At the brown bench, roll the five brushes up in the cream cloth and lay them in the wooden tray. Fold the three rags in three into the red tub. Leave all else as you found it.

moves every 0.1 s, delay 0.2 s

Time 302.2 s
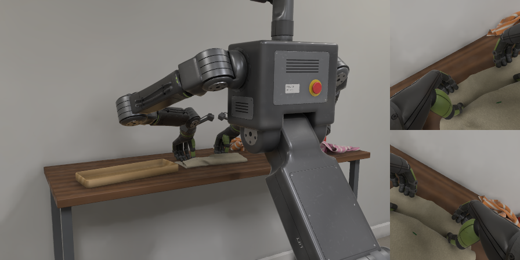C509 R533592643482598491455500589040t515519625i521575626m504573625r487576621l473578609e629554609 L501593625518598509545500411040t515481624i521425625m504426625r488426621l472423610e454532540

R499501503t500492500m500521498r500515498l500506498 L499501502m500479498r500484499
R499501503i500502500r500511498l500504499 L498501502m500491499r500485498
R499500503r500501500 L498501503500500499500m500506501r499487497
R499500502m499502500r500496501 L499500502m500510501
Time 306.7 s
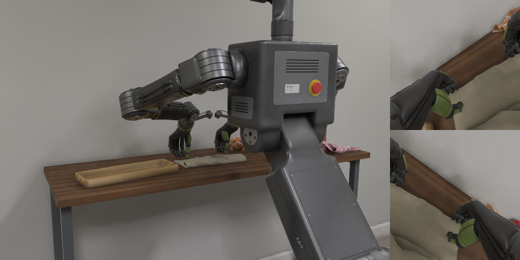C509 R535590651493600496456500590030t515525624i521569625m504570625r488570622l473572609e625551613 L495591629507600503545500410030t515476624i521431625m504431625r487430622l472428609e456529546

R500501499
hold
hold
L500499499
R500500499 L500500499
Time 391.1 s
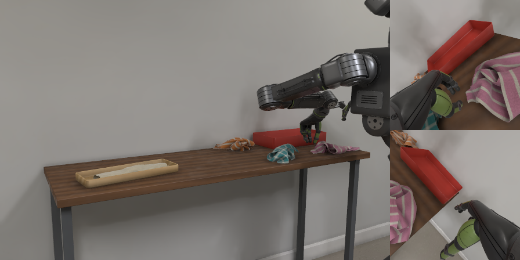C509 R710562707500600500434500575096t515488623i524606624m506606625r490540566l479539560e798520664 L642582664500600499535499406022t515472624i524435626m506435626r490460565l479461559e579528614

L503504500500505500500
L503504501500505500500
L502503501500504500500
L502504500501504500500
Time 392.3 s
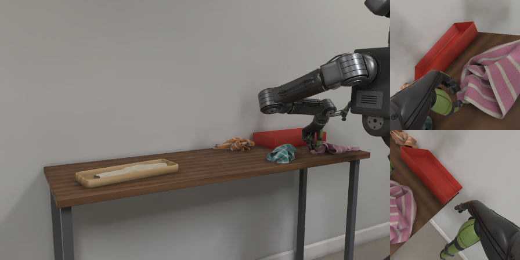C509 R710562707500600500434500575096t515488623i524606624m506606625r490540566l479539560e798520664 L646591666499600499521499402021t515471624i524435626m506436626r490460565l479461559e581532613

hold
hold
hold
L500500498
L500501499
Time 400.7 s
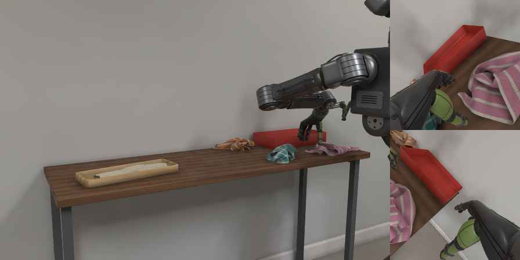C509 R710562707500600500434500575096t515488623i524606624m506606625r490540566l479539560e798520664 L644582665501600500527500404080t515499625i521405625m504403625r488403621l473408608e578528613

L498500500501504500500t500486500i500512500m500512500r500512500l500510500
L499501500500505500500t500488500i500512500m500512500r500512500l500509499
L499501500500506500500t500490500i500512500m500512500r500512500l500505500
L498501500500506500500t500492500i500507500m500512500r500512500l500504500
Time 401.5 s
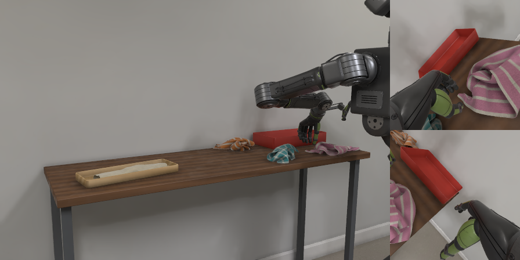C509 R710562707500600500434500575096t515488623i524606624m506606625r490540566l479539560e798520664 L643583667500600500512500401031t515476625i521430625m504429626r488430622l472429609e575525610

L499501500500506500500t501493498i500504499m500502499r500501500
L498501500500506500500t500501500i500499500m500501500
L498501500501507500500t500500501i500499500m500501500
L499501500501507500500
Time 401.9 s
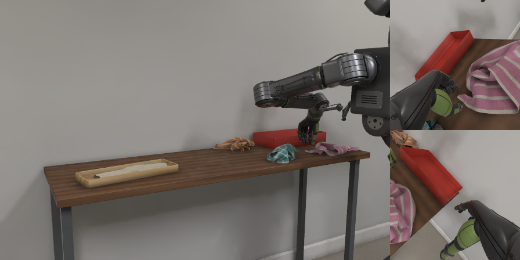C509 R710562707500600500434500575096t515488623i524606624m506606625r490540566l479539560e798519664 L642584667500600500502500400023t515472624i521435625m504432625r488432622l472430609e574524608

L499501501500506500500t500501500
L498501501500506500500
L498500501500506500500e497493499
L499500500500506500500
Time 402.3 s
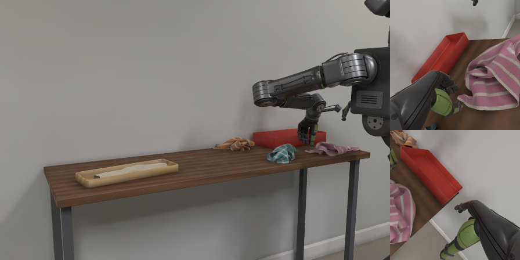C509 R710562707500600500434500575096t515488623i524606624m506606625r490540566l479539560e798519664 L642585668500600500493500400026t515474624i521433625m504432625r488432622l472430609e573523607

L499501500500507500500
L498501500500507500500
L498501501500506500500
L499501501500505500500
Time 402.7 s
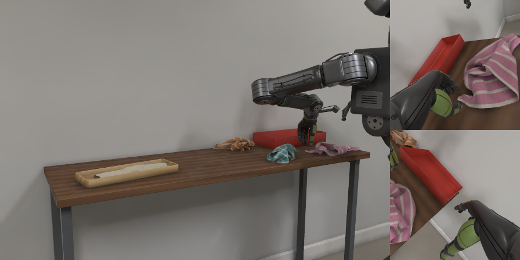C509 R710562707500600500434500575096t515488623i524606624m506606625r490540566l479539560e798520664 L641586669500600500483500401026t515474624i521433625m504432625r488432622l472430609e572521606

L499500500500504500500
L499500499500504500500
L499500499500503500500
hold
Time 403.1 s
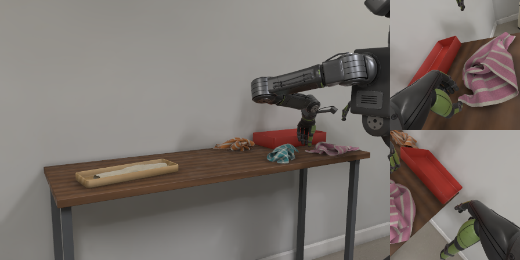C509 R710562707500600500434500575096t515488623i524606624m506606625r490540566l479539560e798520664 L641586669500600500476500403026t515474624i521433625m504432625r488432622l472430609e571520606

hold
L500500499501502500500
L500500499501504500500
L499500499500505500500
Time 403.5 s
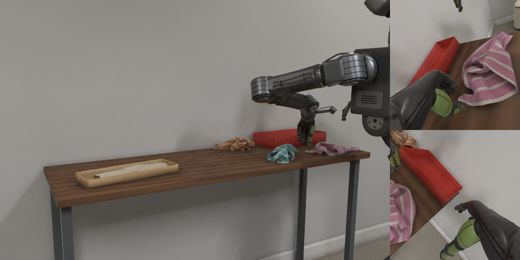C509 R710562707500600500434500575096t515488623i524606624m506606625r490540566l479539560e798520664 L641586669500600500473500404026t515474624i521433625m504432625r488432622l472430609e571519606

L499500499500506499500
L500501499500508499500
L500501498500509500500
L500501498500509500500
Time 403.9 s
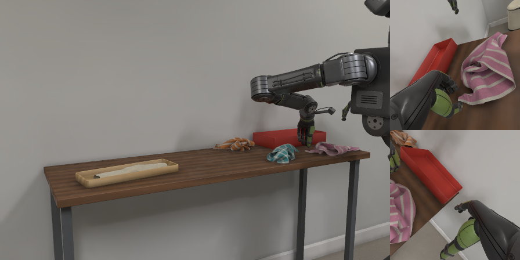C509 R710562707500600500434500575096t515488623i524606624m506606625r490540566l479539560e798520664 L641587669500600500465500406026t515474624i521433625m504432625r488432622l472430609e570518605

L500501499500509500500e500492503
L500501499500509500500
L500501498500509500500
L500501499500509500500
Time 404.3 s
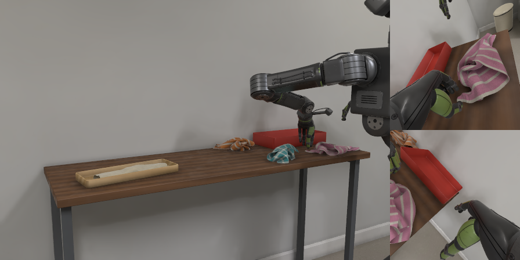C509 R710562707500600500434500575096t515488623i524606624m506606625r490540566l479539560e798520664 L641588669500600500453500412026t515474624i521433625m504432625r488432622l472430609e570515606

L500501499500509500500
L500501499500509500500
L500502498500508500500e501489505
L500503498500508500500
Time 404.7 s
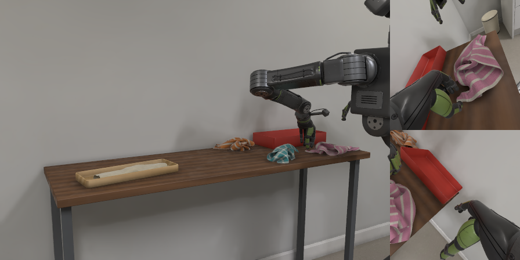C509 R710562707500600500434500575096t515488623i524606624m506606625r490540566l479539560e798520664 L641589669500600500441500419026t515474624i521433625m504432625r488432622l472430609e570512607

L499504499500507500500
L500505499500505499500
L500506499500504499500
L500504499
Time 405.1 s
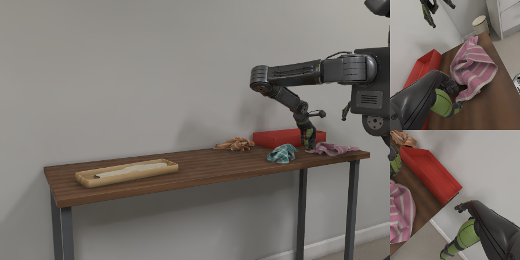C509 R710562707500600500434500575096t515488623i524606624m506606625r490540566l479539560e798519664 L641591669500600500433500426026t515474624i521433625m504432625r488432622l472430609e571509609

hold
hold
hold
L499500499
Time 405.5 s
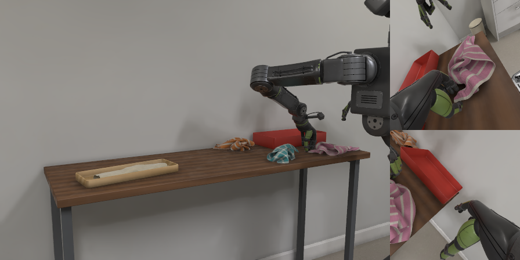C509 R710562707500600500434500575096t515488623i524606624m506606625r490540566l479539560e798519664 L641592669501600500431500428026t515474624i521433625m504432625r488432622l472430609e571509610

hold
L500501499
hold
L500500499
L499500499
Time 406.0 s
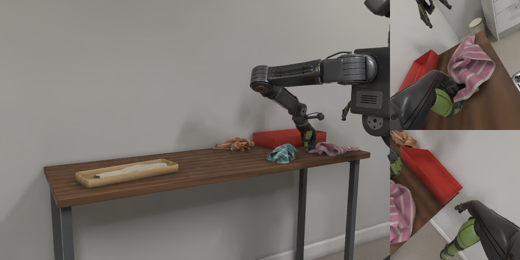C509 R710562707500600500434500575096t515488623i524606624m506606625r490540566l479539560e798519664 L641593669501600500431500428026t515474624i521433625m504432625r488432622l472430609e571509610

hold
L500500498
hold
hold
hold
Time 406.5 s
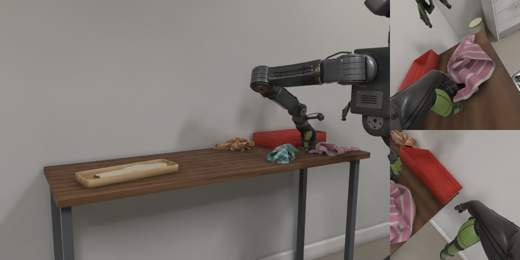C509 R710562707500600500434500575096t515488623i524606624m506606625r490540566l479539560e798519664 L641593669501600500431500428026t515474624i521433625m504432625r488432622l472430609e571510610

L499499499t500496500i500505500m500505500r500505500l500505500
hold
Li500505500m500505500r500505500l500505500
Lt500497500i500505500m500505500r500505500l500505500
Lt500497500i500505500m500505500r500505500l500505500
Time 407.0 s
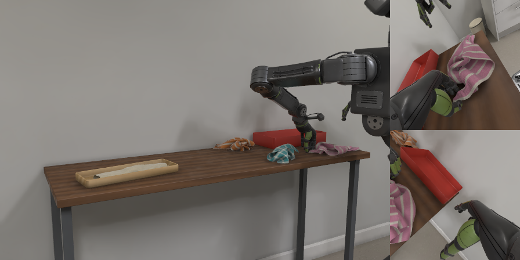C509 R710562707500600500434500575096t515488623i524606624m506606625r490540566l479539560e798519664 L641593669501600500431500428018t515470624i521437625m504437625r488437622l472435609e571510610

L500500499i500505500m500505500r500505500l500505500
Lt500497500i500505500m500505500r500505500l500505500
L500501499t500496500i500505500m500505500r500505500l500505500
Li500506500m500505500r500505500l501505500
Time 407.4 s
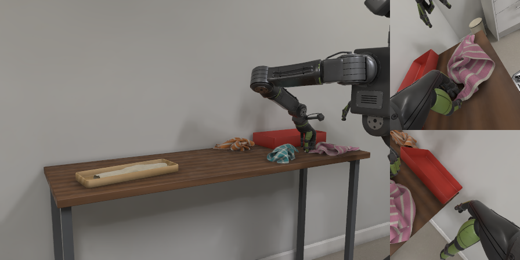C509 R710562707500600500434500575096t515488623i524606624m506606625r490540566l479539560e798519664 L641593669501600500431501428009t515468624i521443626m504443625r488443622l472441609e571510610

Lt500496500i500506499m500505500r500505500l501505500
L499501498t500496500i500507499m500505500r500505500l500505500
Lt500496500i500506498m500505500r500505500l500505500
Lt500495500m500505500l500504500
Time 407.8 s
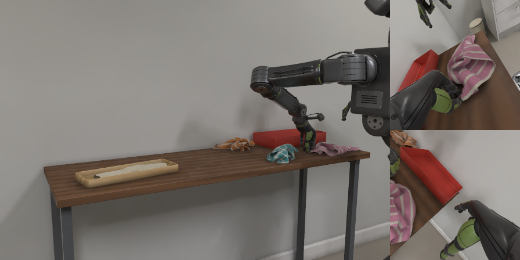C509 R710562707500600500434500575096t515488623i524606624m506606625r490540566l479539560e798519664 L641593669501600500431501428001t515464624i521448626m504449626r488449622l472447609e571510610

Lt500496499i499504499m500502499
L499501498t501488496i499507498m500503498
Lt501481493i498512496m501505497
L499500498t502479492i499513495m501506497
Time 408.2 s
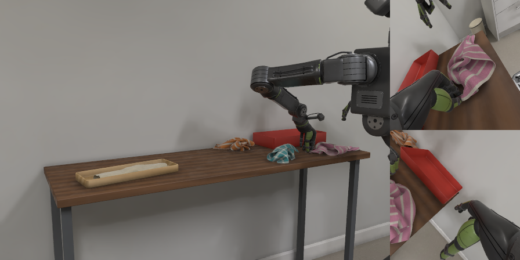C509 R710562707500600500434500575096t515488623i524606624m506606625r490540566l479539560e798519664 L641593669501600500431501428000t515464625i521449626m504451626r488453622l472451609e571510610

hold
Lt502479492
Li497512495
L499501499
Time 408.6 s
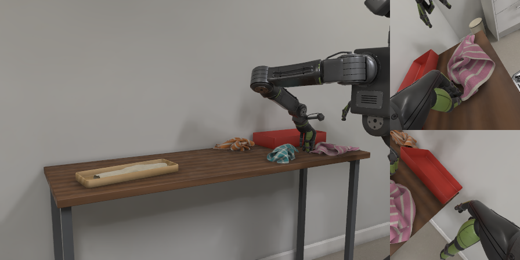C509 R710562707500600500434500575096t515488623i524606624m506606625r490540566l479539560e798519664 L641593669501600500431500428000t515463625i523451625m504451626r488453622l472451609e571510610

Lt502479492
L500500499
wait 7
L499496499
L499492499
L500486499501499500500
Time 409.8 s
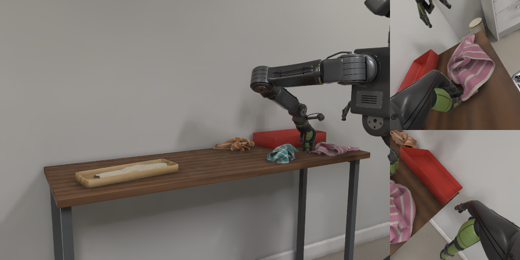C509 R710562707500600500434500575096t515488623i524606624m506606625r490540566l479539560e798519664 L641593669501600500431500428000t515463625i522451625m504451626r488453622l472451609e571509610

L501482499501498500500t503485494
L501480499500497500500
L500480499500496500500
L500481499500495501500t502488496i498506497m500501499r500496500l500497500
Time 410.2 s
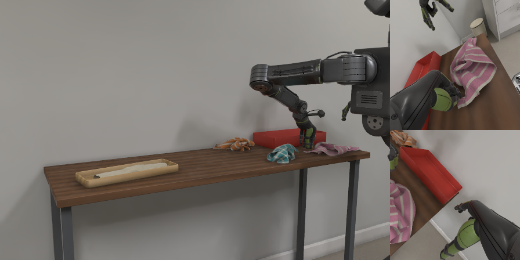C509 R710562707500600500434500575096t515488623i524606624m506606625r490540566l479539560e798519664 L641587669500600501432501426000t514457623i522452625m504453625r488453622l472451609e570506608

L501481500500494501500l500496500
L501481500500493500500t503485494i498509496m500502498r500497500
L501482500500493500500t503489496i499508497m500502498
L500486499500495500500t501499499i500503499m500500499
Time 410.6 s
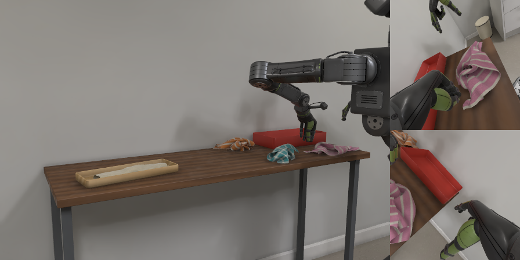C509 R710562707500600500434500575096t515488623i524606624m506606625r490540566l479539560e798519664 L641579669500600500439500421000t514456623i521449625m504451625r488449622l472448609e569504607

L500490499500496500500t501502500i500502499m500499500
L500494499i500502499
hold
hold
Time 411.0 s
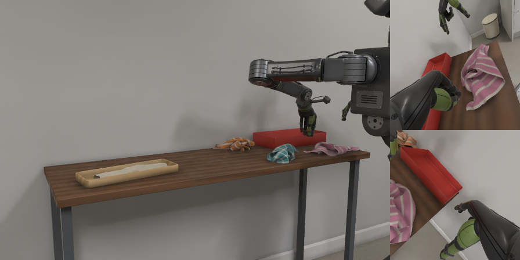C509 R710562707500600500434500575096t515488623i524606624m506606625r490540566l479539560e798519664 L641574669500600500445500417000t514458623i521449626m504451625r488449622l472447609e569503607

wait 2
Ri499500500r500499505l500500501
Ri498500500m499500500r499502527l501497512
Ri498500500m498500500r497527550l499510537
Ri498500500m498500500r496554550l494541547
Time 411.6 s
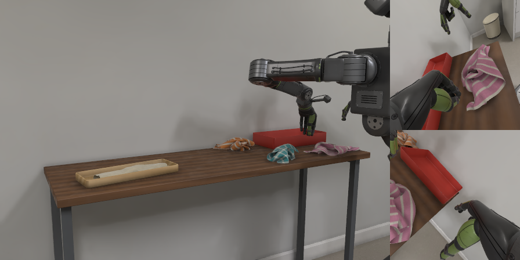C509 R710562707500600500434500575096t515488623i523606624m506606625r490538574l479537563e798519664 L642574669499600500445500417000t514458623i522449625m504450625r488449622l472447609e569503607

Rr497563528l492563530
Rr500537507l494552507
Rr501518498l499526494
Rr501508498l500511494
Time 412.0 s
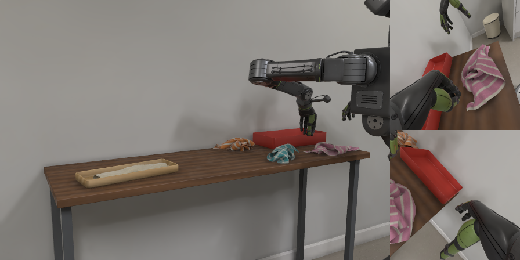C509 R710562707500600500434500575096t515488623i521606624m504606625r487599623l472593608e798519664 L642574669499600500445500417000t514458623i522449625m504450625r488449622l472447609e569503607

R498499498t500511501i500488501m500488500r500492499l500489504 L499499499500499499500t501502500i500499500m500498500r500497500l500497500
R495499497499501499500r500490499l500488504 L497497498500498498500t500513502i501487502m500491501r500491500l498491501
R492500495498502498500t500514501i500487500m500488500r500489500l500488503 L494495497500496497500t500524501i501478501m499475501r500480501l499477501
R488500493498502498500t500512500i500489500m500488500r500489500l500491500 L491494496499494496500t500525501i500474500m500473501r500478500l500479501
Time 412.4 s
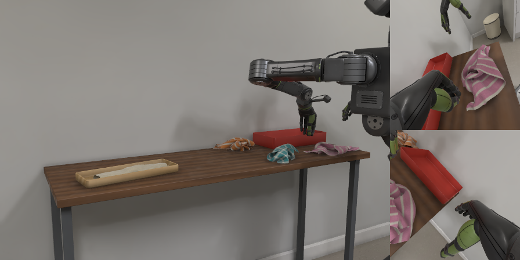C509 R709562707500600499434501575085t515496624i521596625m504597625r487596622l473588609e797521665 L641574669501600500446500416000t514462623i522446626m504448625r488446622l472444610e569503606

R485501491497503498500t500513500i500487500m500488500r500488500 L489493495498492495500l501484499
R482501490496504497500t500512500i500487500m500488500r500489500 L487492494498491494500m501491499r500490499l502491498
R479501489496504497500t500501500i500499500m499500500l499504499 L486490494498490493500t501502500i499497499r500494500l501494499
R477502488496504496500t500506500i500498500m500499500r500495500l499501499 L485489493498488492500r500496500e492495480
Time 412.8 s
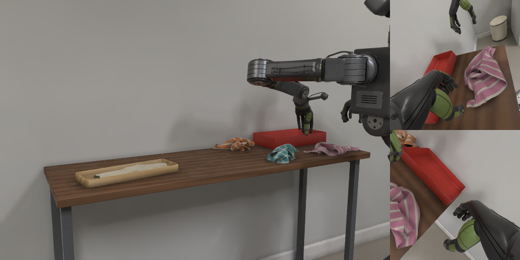C509 R703563704504600494438507578056t515511624i521581625m504583625r487583622l473579610e790529670 L637571668508600498456502410049t514486624i522421626m504421626r488424622l472422610e566503600

R477502488495505496500t500503500i500497500m500495500r500496500l500499500 L485489493498488492500e493495480
R476502487495505496500m500495500 L484490493497488492500
R476501487496505496500t500503500m500495500l500499500 L484489493497488492500
R477502487495505496500t500507500i500497500m500499500 L485489492498488492500
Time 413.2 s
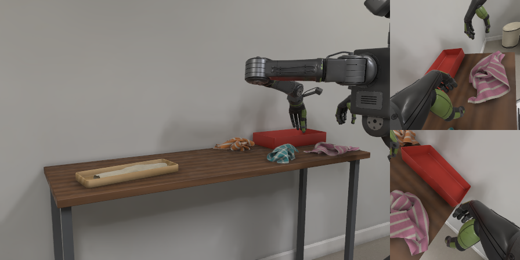C509 R693564699508599487444516582048t515515624i521578625m504579625r487578622l473579609e775537677 L631567665520598497473502404050t515486624i521420625m504420625r487420622l472418609e562501590

R478503488495505497500t501515498i500493499m500497499 L485489492498488492500
R479504488495504497500t500504500i500497500m500498500e471505509 L484491492499488492500
R483504489496504497500t500495500i500502500m500499500e478498509 L484492492501488492500
R488506491496504498500e485497506 L484494491503489491500
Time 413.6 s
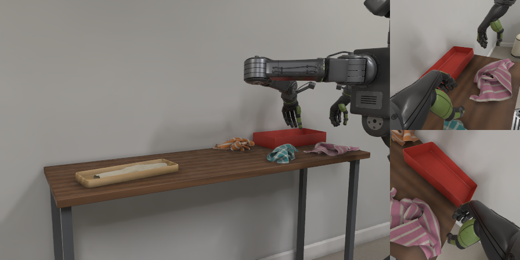C509 R683565693512597479451525584033t516526624i521572625m504576625r487577622l472579609e761541682 L624562663533595499491502400050t515486624i521420625m504420625r487420622l472418609e560501580

R491508492496503498500e489498504 L484495490505490491500
R492509492497503498500t500498500e491496505 L484496489505490491500
R493509492497503499500e492497504 L484496490506489492500
R493509492497503499500e491502501 L484497490506489492500
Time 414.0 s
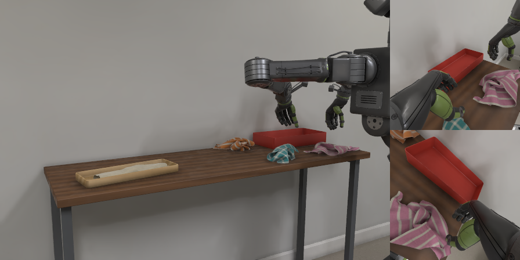C509 R678569689514595472457531585044t515517624i521576625m504576625r487577622l472579609e755540684 L618560659545589511508508401050t515486624i521420625m504420625r487420622l472418609e559503566

R493509492496503498500e489506499 L485497490506490491500
R493510492496503498500e489503500 L484496490506489491500
R493510492497503499500e492499502 L485497490506489492500
R493508493497503499500e492498503 L486497491505490492500
